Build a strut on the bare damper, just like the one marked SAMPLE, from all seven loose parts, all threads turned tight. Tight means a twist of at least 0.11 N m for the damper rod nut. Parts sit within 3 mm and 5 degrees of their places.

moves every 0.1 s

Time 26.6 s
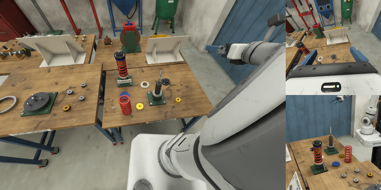C555 R584565358484540590599508514110e525514250

hold
R495508505498498499500
R488520514496495496500
R481532523494492494500
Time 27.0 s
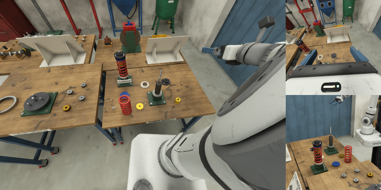C555 R582570362482544588598505518110e527513251

R478539528493490493500
R476543529492489494500
R475544530493488494500
R475544530493488494500
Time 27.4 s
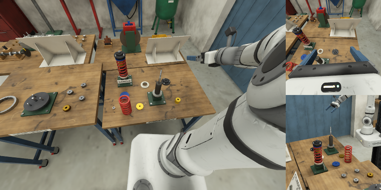C555 R572587373473555579594499533110e538512259

R475544530494487494500
R475544529494487495500
R476544529494487495500
R475544529495487496500
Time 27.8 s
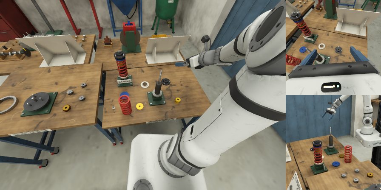C555 R562605385464564568587496549110e548513276

R475543529496487496500
R474543529496487497500
R474543528496486497497
R473543527496486498500
